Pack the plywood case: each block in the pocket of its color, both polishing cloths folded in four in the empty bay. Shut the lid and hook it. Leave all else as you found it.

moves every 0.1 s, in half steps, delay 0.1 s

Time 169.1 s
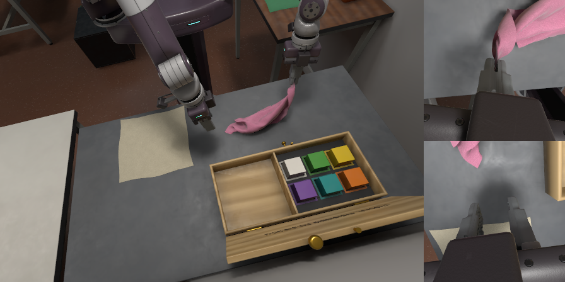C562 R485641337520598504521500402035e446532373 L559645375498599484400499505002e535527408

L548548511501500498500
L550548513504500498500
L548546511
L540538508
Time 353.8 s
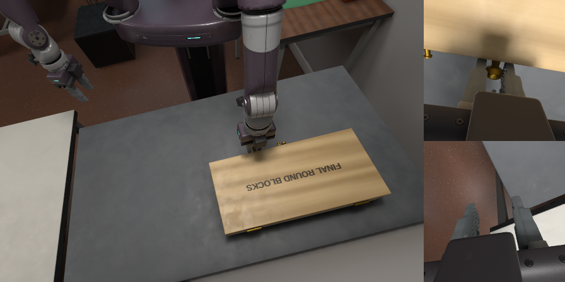C562 R376636371500600500493500400044e393515397 L519657322500600499402500479022e515538355

L500502507
L500502507
L500502507
L500502507
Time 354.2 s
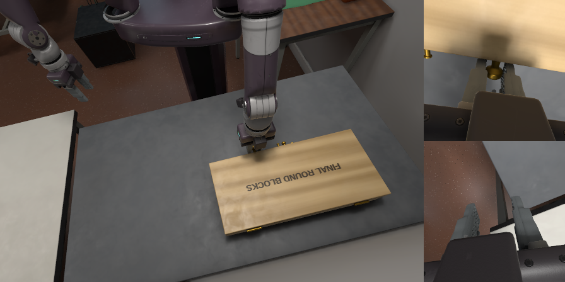C562 R376636372500600500493500400044e393515397 L519658322500600499402500479022e515539354

L500504510
L500506510
hold
L500508510
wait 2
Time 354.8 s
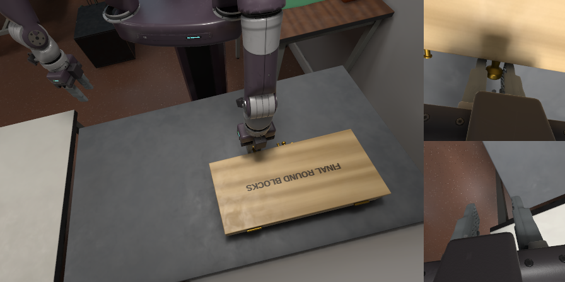C562 R376636372500600500493500400044e393515397 L519658322500600498402500479022e515539354

L500504507503500499511
L500500507502500501500
L500482507500500500500
L505458506
L532456517497500501500
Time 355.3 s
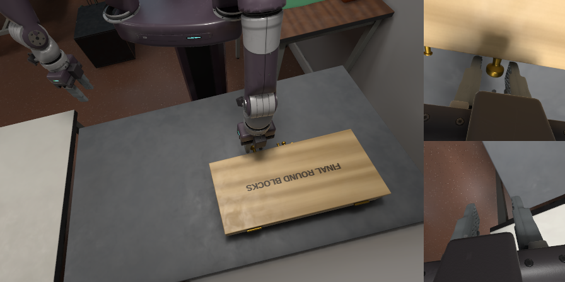C562 R376636372500600500493500400044e393515397 L519656323501600499402500479033e515535356

L564464527496500499497
L588480531494500498500
L598498531494500498500
L582520525495500497500
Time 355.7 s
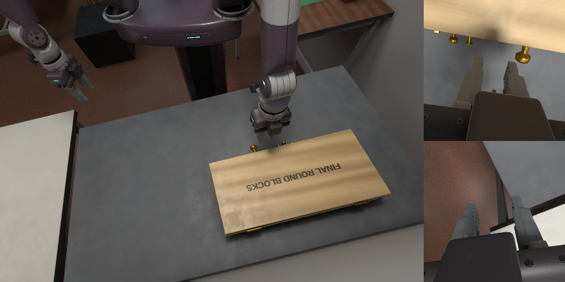C562 R376636372500600500493500400044e393515397 L534650328501600494402499479030e526530363

L556538517497500498500
L530550506
L512554501
L502552501
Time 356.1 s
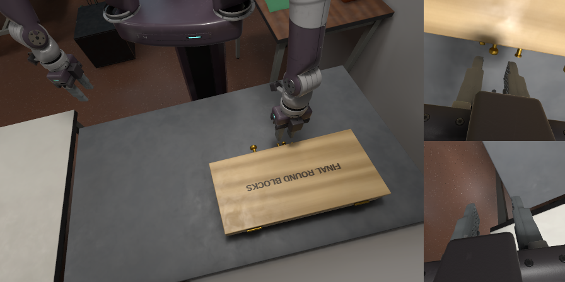C562 R376636372500600500493500400044e393515397 L545659331501600492402499479030e533539360

L500542500
L499524502498500499500
hold
L499498502
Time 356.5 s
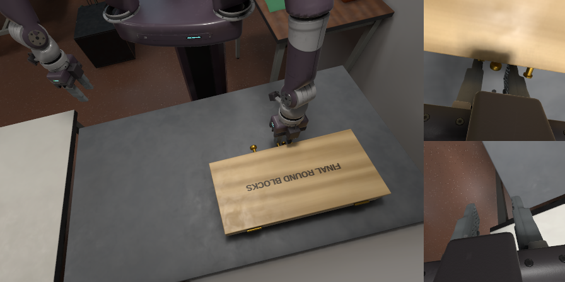C562 R376636372500600500493500400044e393515397 L545666330502600492402500479030e534544358

L499498502500500500481
hold
hold
hold
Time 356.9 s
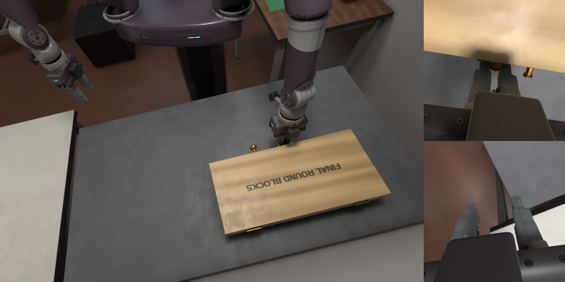C562 R376636372500600500493500400044e393515397 L545666330502600492402500479014e533544358

hold
L497492501
L496486499
L491482499
L487482498498500499507
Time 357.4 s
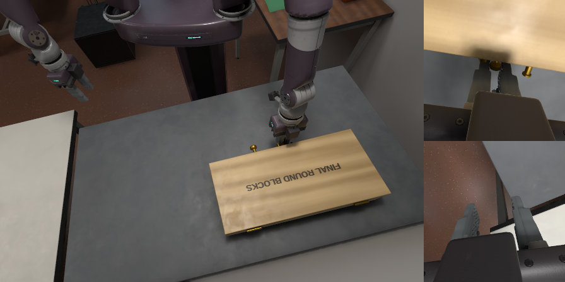C562 R376636371500600500493500400044e393515397 L544665330502600493402500479014e533542358

L482488497
L481490496
L478496497501502503500
L482500497
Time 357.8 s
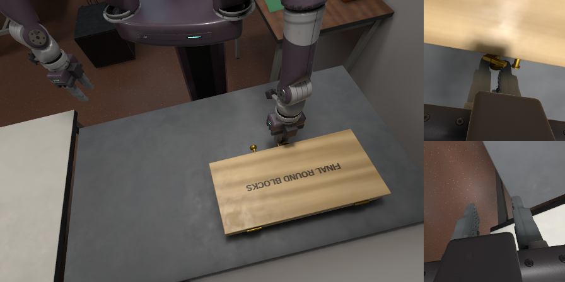C562 R376636372500600500493500400044e393515397 L541662330502600492402500479014e530540358

L488500499
hold
hold
hold
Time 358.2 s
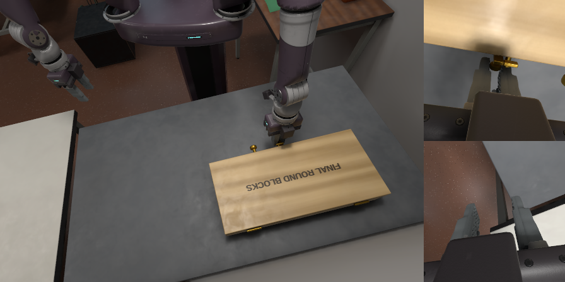C562 R376636372500600500493500400044e393515397 L540662329502600492402500479014e529540358

L496500502500500500512
R499500502 L498500503
L496488512
L495474518500500500507
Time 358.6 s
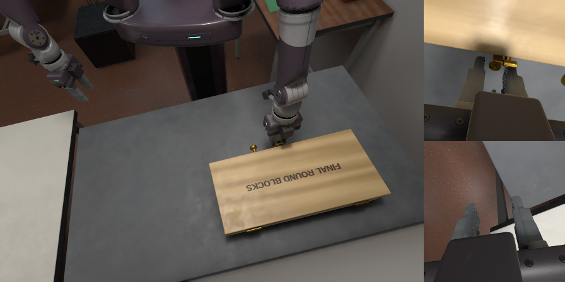C562 R376636371500600500493500400044e393515397 L540662330502600492402501479026e529539359

L491460528502500501500
L489448536502500501526
L486440544504500501500
L485434550508500503524
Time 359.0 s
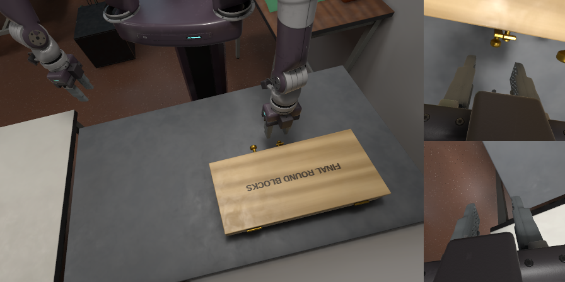C562 R376636372500600500493500400044e393515397 L538652336502600493402500478059e527529365

L485434550508502503500
L486440549509502501510
L490452539509500501500
L493468527
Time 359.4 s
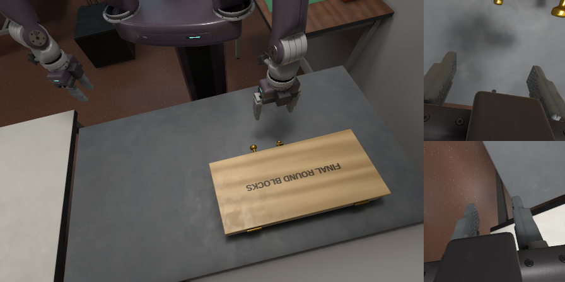C562 R376636372500600500493500400044e393515397 L534639347501600498402500479094e523517375

L497484515
L499494504502500501500
hold
hold
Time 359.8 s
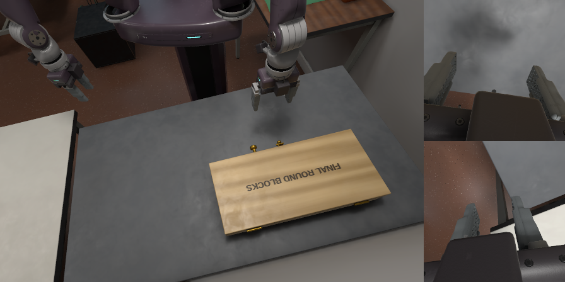C562 R376636372500600500493500400044e393515397 L534636349500600500402500479094e523516377

hold
hold
hold
hold
